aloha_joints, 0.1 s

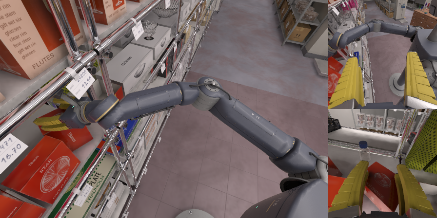R joints 103 -5 -86 69 60 -56 -104, 769 281 189, 78 54 -33, 57 -82 0, 70. L joints 80 50 10 121 -89 124 -20, 290 294 334, 22 -89 -40, -97 -25 3, 110. Camera 281 255 635, 43 -47 -77, -69 -72 5
[1.393, 0.877, 0.183, 2.108, -1.558, 2.160, -0.350, 1.00, 1.798, -0.088, -1.509, 1.202, 1.045, -0.969, -1.822, 0.64]

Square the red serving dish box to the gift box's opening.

[1.391, 0.878, 0.183, 2.107, -1.559, 2.161, -0.353, 1.00, 1.804, -0.130, -1.524, 1.195, 1.044, -1.118, -1.675, 0.63]
